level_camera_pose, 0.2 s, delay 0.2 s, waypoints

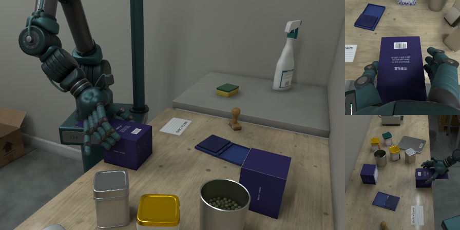R -138 378 733, 69 67 -27, -37 0 -93, 108, tips 0 -64 144, 35 62 147, 12 62 147, -12 62 147, -35 107 125. Camera 462, 1 40 91, 100 -2 0
R466595433569567473463500407108t500500500i500500500m500500500r500500500l500500500

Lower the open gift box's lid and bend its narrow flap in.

R466595433569567472463500407097t500501500m500489502r500489502l500501499
